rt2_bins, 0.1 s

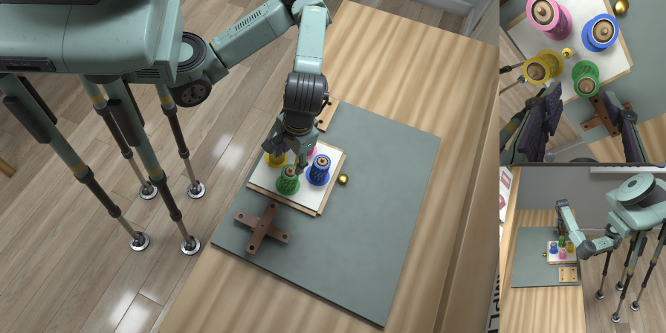R 503 -231 1027, 0 0 -100, 59 -81 0, 56. Base. Camera 419 -686 1819, -2 48 -88, 100 3 0

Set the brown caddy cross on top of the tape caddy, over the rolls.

0 123 119 124 129 128 142 135 128 128 128
